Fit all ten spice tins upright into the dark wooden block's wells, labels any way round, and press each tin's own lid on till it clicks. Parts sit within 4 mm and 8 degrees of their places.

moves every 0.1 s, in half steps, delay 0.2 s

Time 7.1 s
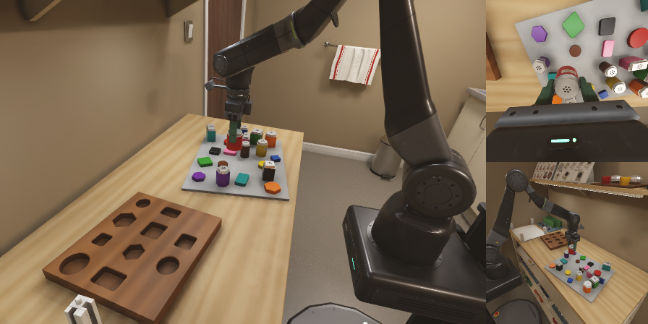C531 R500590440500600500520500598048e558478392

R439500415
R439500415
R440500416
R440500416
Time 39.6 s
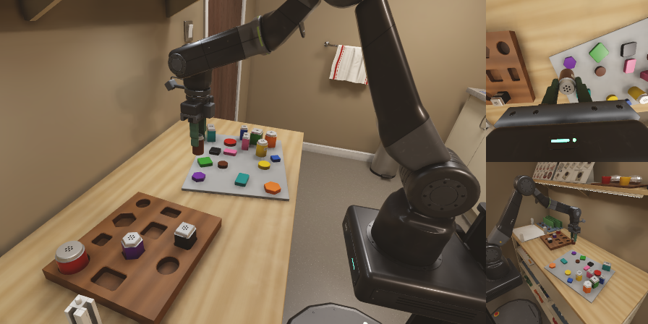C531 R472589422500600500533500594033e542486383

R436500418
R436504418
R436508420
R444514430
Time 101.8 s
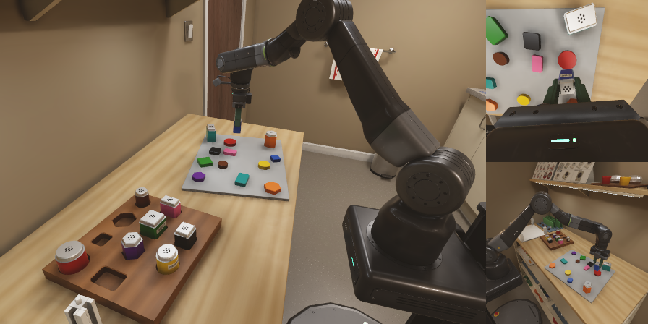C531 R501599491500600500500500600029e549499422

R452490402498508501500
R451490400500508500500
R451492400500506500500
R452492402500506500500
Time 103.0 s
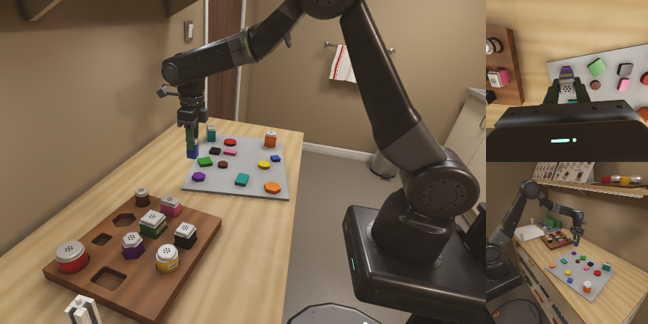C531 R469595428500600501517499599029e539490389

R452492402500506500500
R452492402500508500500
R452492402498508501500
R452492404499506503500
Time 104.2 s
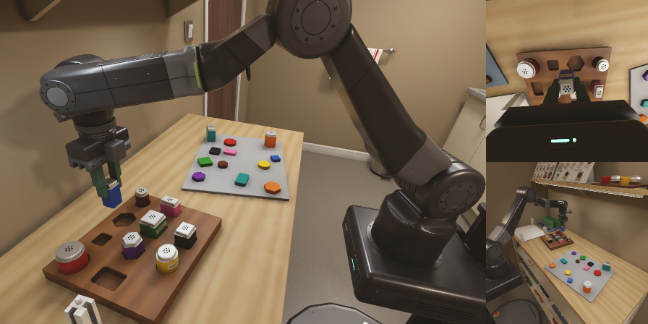C531 R436592364500600500533500594029e524501357

R493522485
R501514497
R503502501
hold
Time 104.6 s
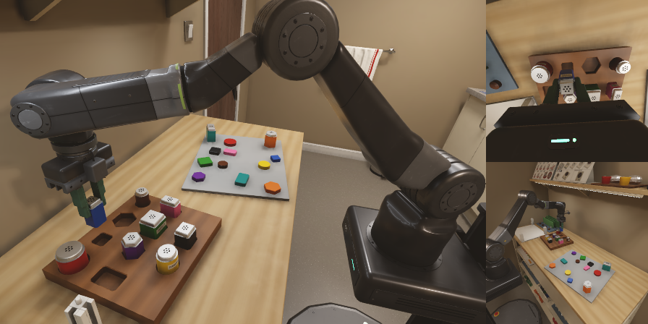C531 R432597356501600500535500594029e520508352

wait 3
R503498503
R504498505
hold
hold
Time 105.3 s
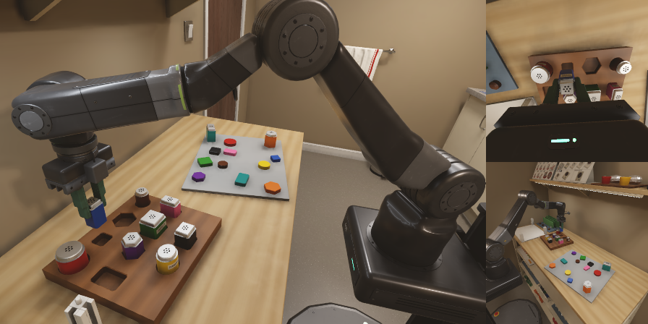C531 R432597356501600500535500594029e520508352

hold
R503518501
R502538499
R502550499
R502550499
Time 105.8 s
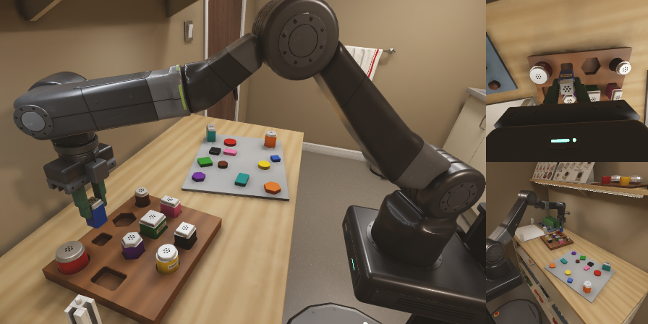C531 R432598357500600500535500594029e519508352

R501540502
R503532501
R503526501
R503520501
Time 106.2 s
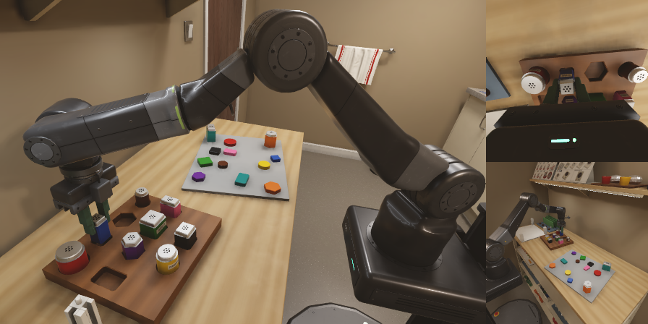C531 R432610357501600500535500594029e516513352

R503510501
R503502501
hold
hold
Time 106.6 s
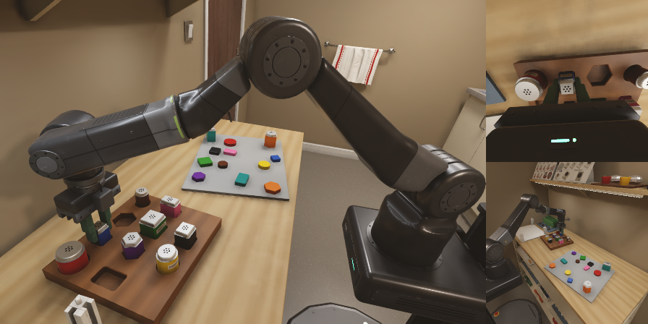C531 R432613357500600500535500594029e515514352

R503500501500500500511
hold
hold
hold
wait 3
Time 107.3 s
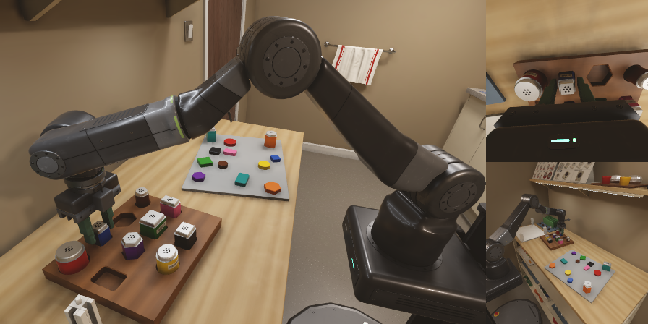C531 R432614357501600500535500594040e515515352

hold
R503478501
R503454501
R507440508
R517438520500502500500
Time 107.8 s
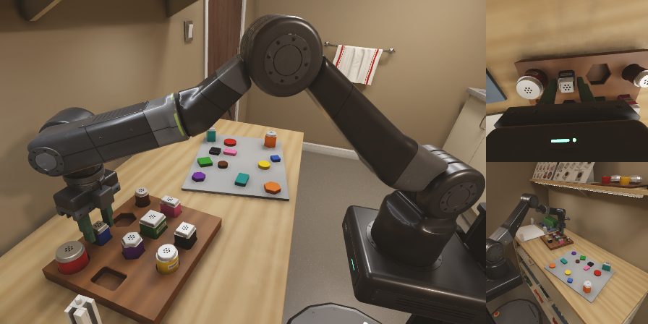C531 R432611357501600500535500594040e516514352

R536448545500504500500
R554460571500504500500
R563476585500506500500
R565488586500506500523
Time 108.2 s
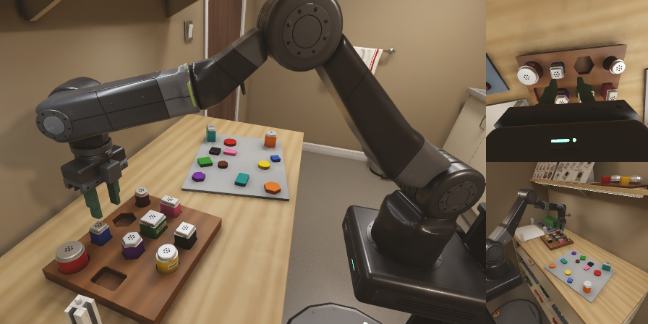C531 R437599364500600500537500593040e521505355

R567496586500506500500
R568498587500506500500
R568498587500506500500
R567498586500508500500
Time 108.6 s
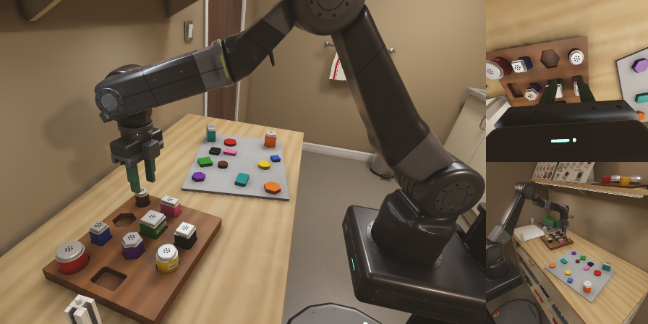C531 R452597383500600500541500591040e530494364

R567498586502508499500
R565496586502506499500
R565498586500506500500
R565498586500506500500
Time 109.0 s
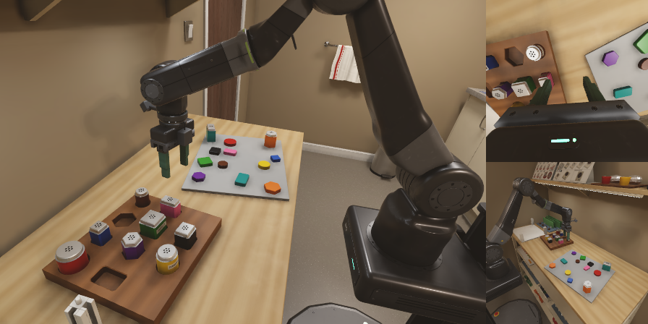C531 R466597402500600500546500589063e538488374

R567498586500506500500
R567498586502506499500
R567498586501506497500
R567498584500506500500
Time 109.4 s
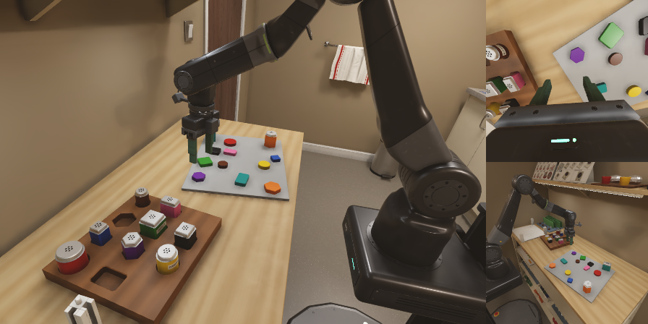C531 R481597421499600500550501587063e545484383

R565498584500508500500
R565498586502508499500
R567498586502506499500
R567498584500506500500
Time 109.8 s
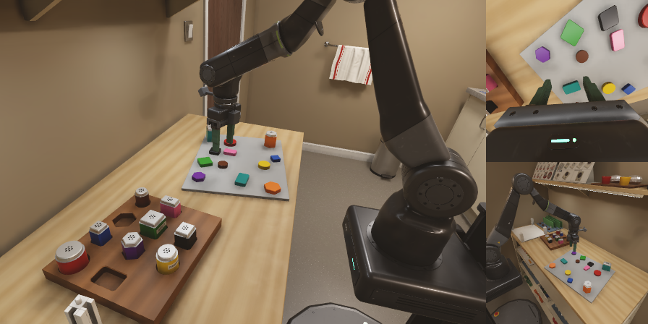C531 R495596441500600499554501584063e551482392

R567498584500506500500
R565498584502506499500
R567498584502506499500
R567498584502506499500
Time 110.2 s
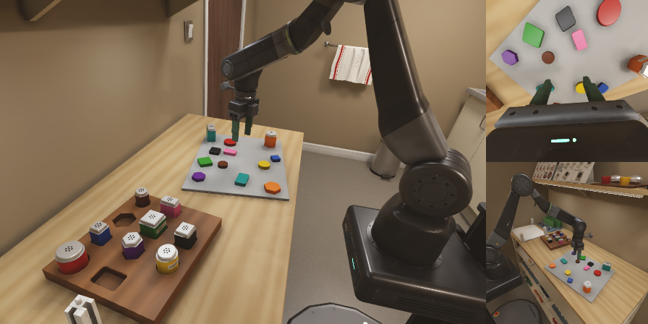C531 R510596460499600499558501581063e557482402

R567498584500506500500
R565500584500508500500
R565502584502508499500
R564506580501506497500
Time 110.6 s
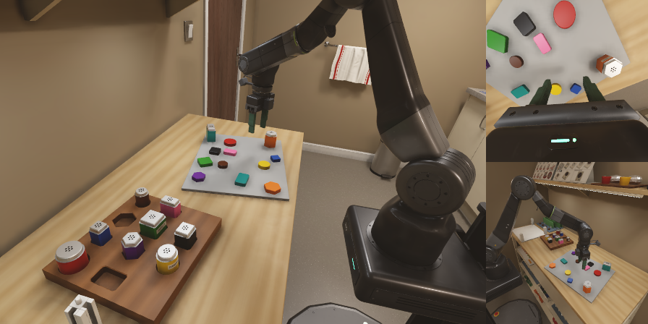C531 R524596479499600499562501579063e562484412

R558512570502504499500
R547520556502504499500
R527524533
R511524513500502500500
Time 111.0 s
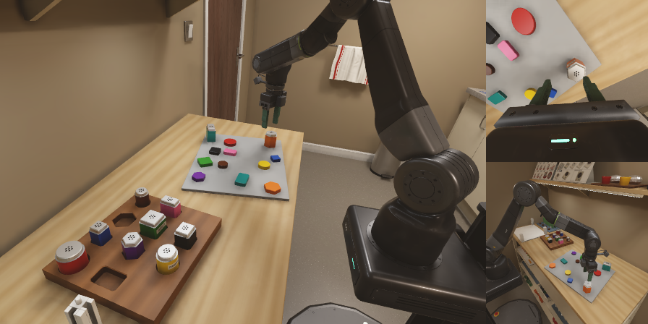C531 R537599496500600500565500576063e566489423

R503514501
hold
hold
hold
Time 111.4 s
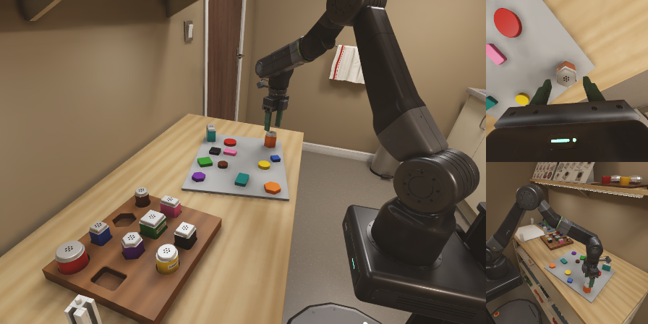C531 R540603500500600500566500575063e567492428

hold
R501498496
R500498494
hold
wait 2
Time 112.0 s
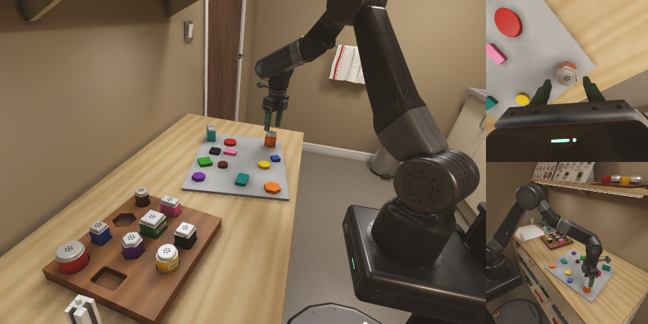C531 R539603499500600500566500575063e566492427

R503512497
R503526497
R504536499
R502538499
R501532497
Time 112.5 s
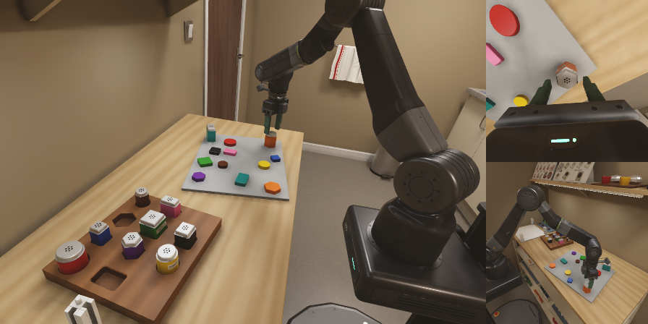C531 R540607499500600500566500575063e566493428

R501522497
R501510497
hold
hold
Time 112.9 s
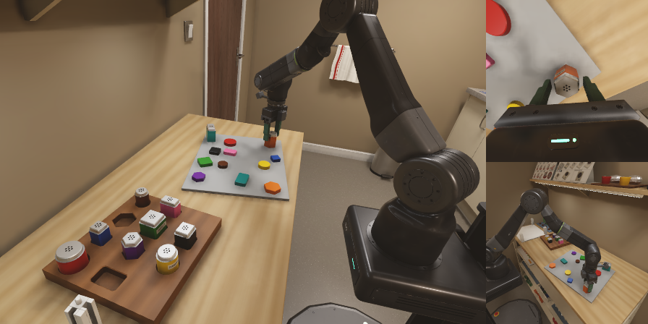C531 R540614499500600500566500575063e564497431

R501498497500500500471
hold
hold
hold
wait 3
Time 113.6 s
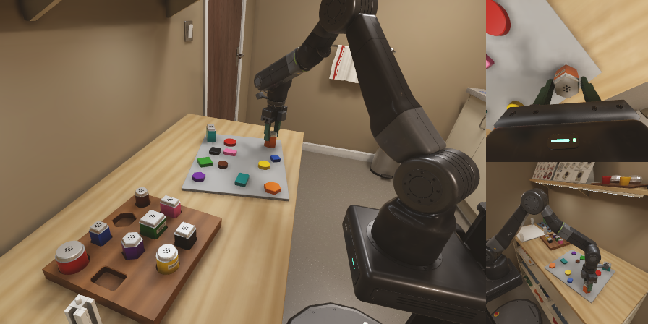C531 R540614499500600500566500575046e564497431

hold
R494482489
R484468476
R464464453
R449468432500502500500
R439474421500504500500
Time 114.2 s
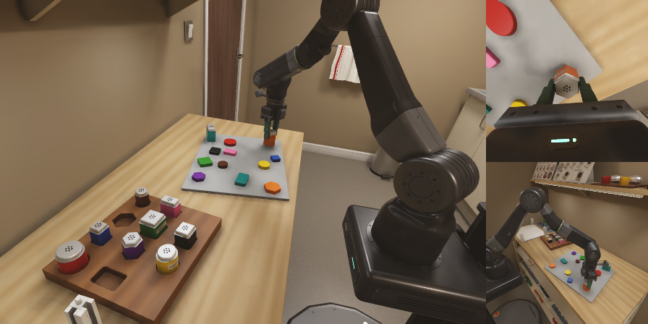C531 R538611497500600500566500575045e564495429

R438480417500504500500
R437484415
R437486415501502502500
R436486418501504502500
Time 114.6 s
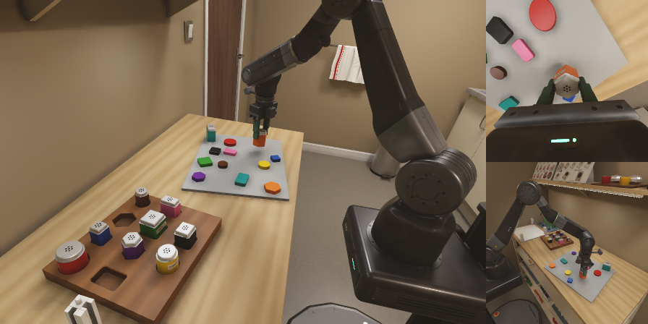C531 R523605479501600500568499573045e558487414

R436486418498504501500
R435486416
R437486415500502500500
R437486415500504500500
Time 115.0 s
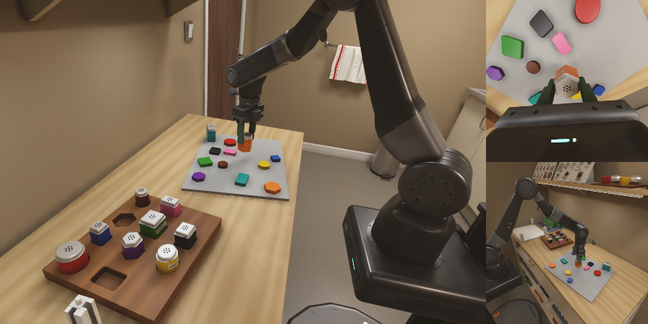C531 R510603463500600500570500572045e555485406

R437486415
R436486418499502503500
R436486418501502502500
R436486418500504500500
